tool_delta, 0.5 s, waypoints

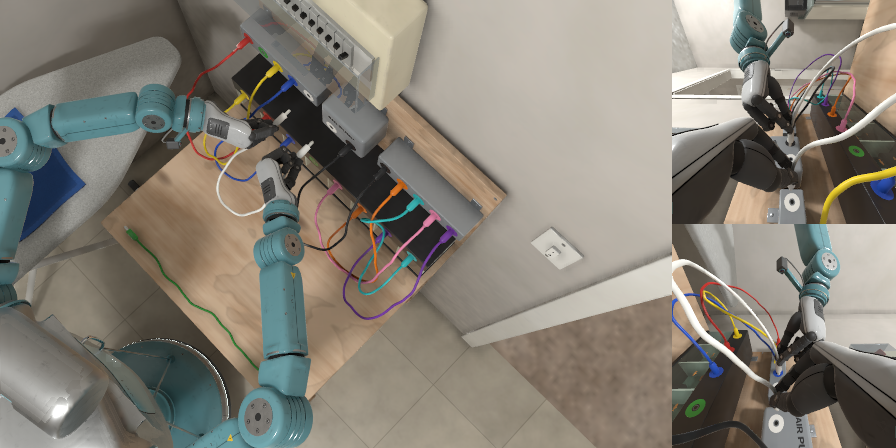R -80 1214 426, 46 61 65, -58 -35 73, 0, tips 15 38 125, 17 53 126, 7 44 68. L -129 1213 494, 68 61 40, -69 35 63, 0, tips 14 -37 125, 17 -53 126, 7 -44 69. Base. Camera 1486, 0 97 24, 100 0 0

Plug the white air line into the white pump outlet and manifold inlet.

R480502529498501499500t501510497i501490497m500500499 L480499530503500501500t502490497i502511496m500500500 B500500500
